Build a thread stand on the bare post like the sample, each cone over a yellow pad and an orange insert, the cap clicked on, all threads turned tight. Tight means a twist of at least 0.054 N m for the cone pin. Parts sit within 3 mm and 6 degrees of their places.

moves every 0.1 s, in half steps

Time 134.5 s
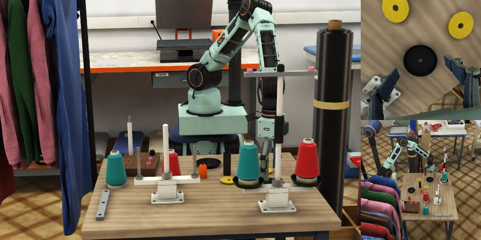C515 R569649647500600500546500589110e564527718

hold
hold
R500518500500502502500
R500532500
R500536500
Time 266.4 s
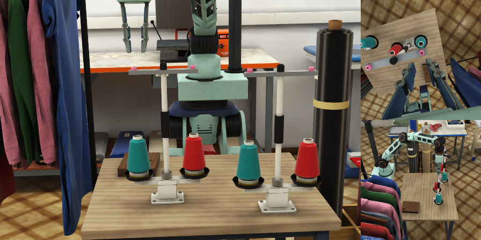C515 R468543631499600499400499497029e516491700

R539486598500500498540e563426590
R542496601500500498540
R536500590502500500540
R529500577502498500540
R519500548502500500540
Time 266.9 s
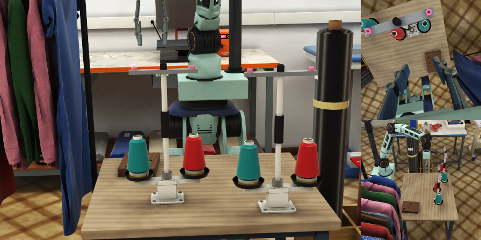C515 R478542654500600498400500496067e527474726

R509502521502500500539
hold
hold
R498498500
hold
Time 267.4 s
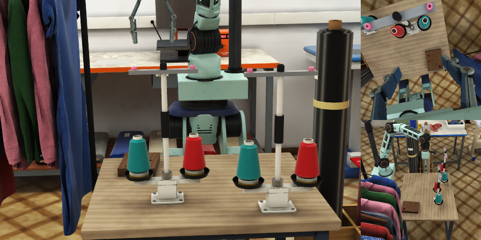C515 R478542655500600499400500496099e527473729

R500500500
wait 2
R515528492496504501476
R530558486492508501500
R546580480488512500500e519494520
R549590477484514500500e519496520
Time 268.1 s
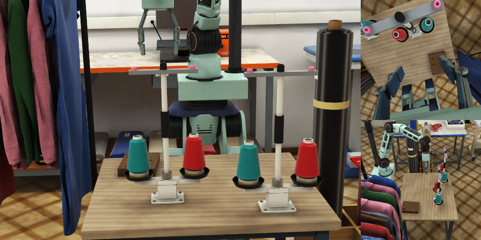C515 R484553653499600494400500502081e530472732

R551596475484514500500e518498516
R551594475484514502500e519500507
R551596475484514502500e524504499
R551594477484512502500e527508490
R551598477482512502500e530512482
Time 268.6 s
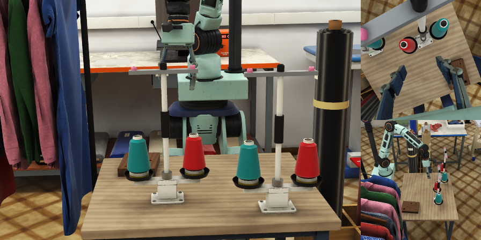C515 R496577647497598481401499514075e536473732

R549598475484514502500
R547598477484514502500
R545594478486512504500
R536582483488510504500
R528564486490508501500
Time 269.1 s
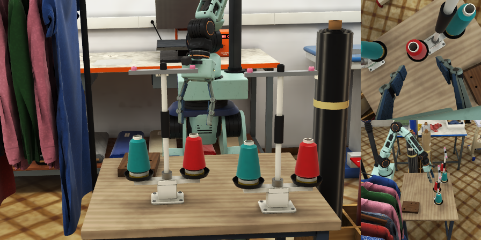C515 R510605641490594468404498526075e544479722

R515534494
hold
R500500500
hold
R499502496
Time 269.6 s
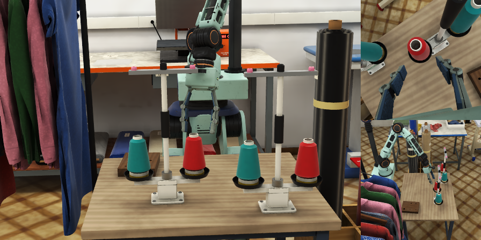C515 R512609640489594466404499528075e544481720

R496506484
R492512473498500500500
R489516465
R487514465
R490512469
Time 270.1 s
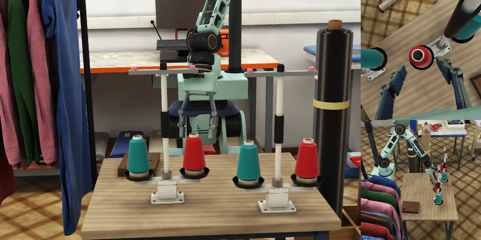C515 R510612633489593466404499528075e544484713

R492512473498498500500
R494508483
R496504488
R499504492
R497504492
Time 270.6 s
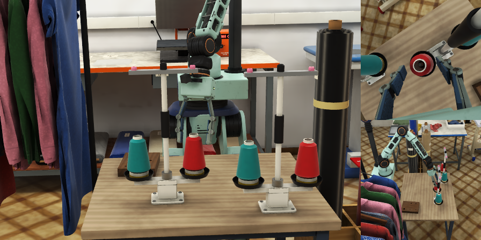C515 R508615628490593465404499527075e542487709

R497502494
hold
hold
R500498500500500500468
hold
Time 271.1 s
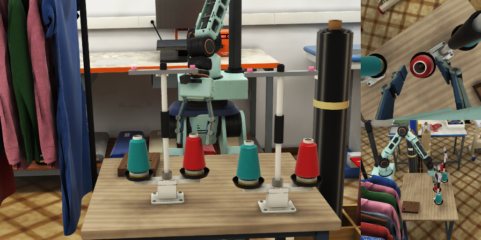C515 R508615628490593465404499527069e542487709

hold
hold
hold
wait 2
R500498500
R500494500
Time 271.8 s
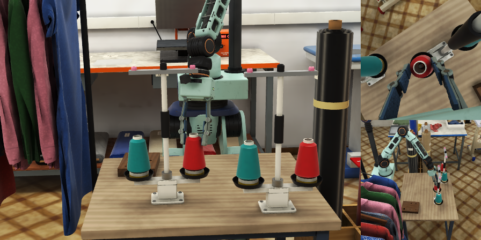C515 R508615628490593465404499527051e542487709

R501494496
R501496494
R501500496
hold
hold
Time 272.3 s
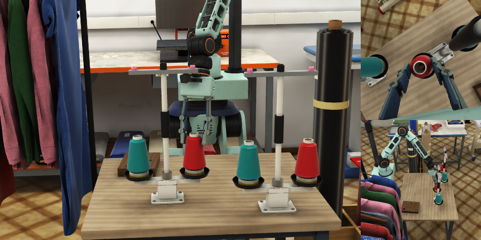C515 R508614627490593465404499527051e543488709

hold
R500502500
hold
R500504500
R500504500
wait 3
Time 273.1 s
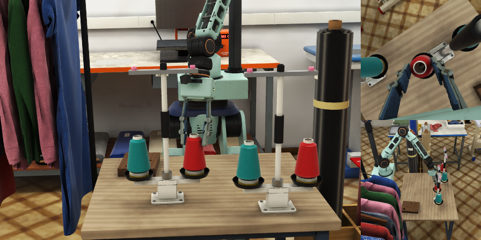C515 R508615627490593465404499527051e542488708

R500502500500500500524
hold
hold
hold
hold
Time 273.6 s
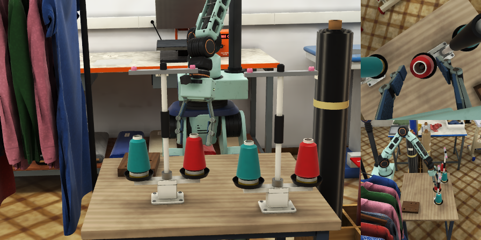C515 R508615627490593465404499527075e542488708

hold
R503496508e509498507
R507488525
R513482539
R512480541
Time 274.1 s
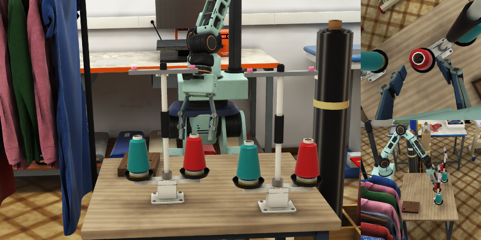C515 R510613631490593465404500527075e544485712

R512480541
R512478545
R515474550
R518466558
R516466558
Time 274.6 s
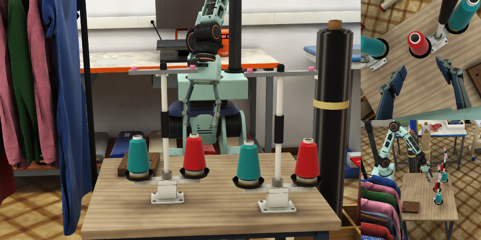C515 R514604646490593464404500527075e544477726

R515470552
R511480537
R504492518
hold
hold
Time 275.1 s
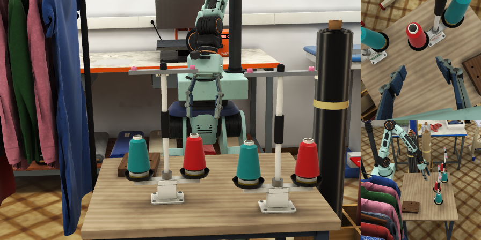C515 R516601653490593465404500527075e543473736

hold
hold
hold
hold
hold
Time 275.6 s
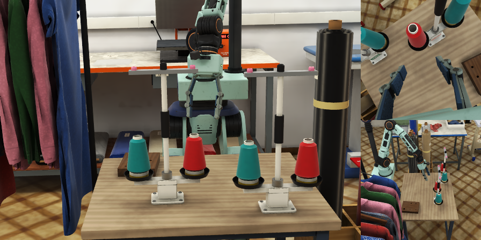C515 R516601653490593465404499527075e544473736

hold
hold
hold
hold
hold
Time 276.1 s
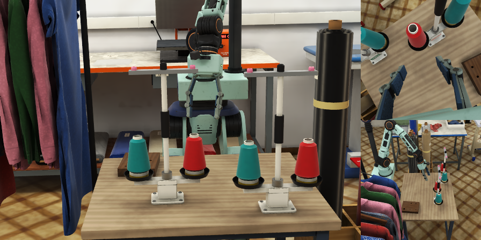C515 R516601653490593465404499527075e544473736

done
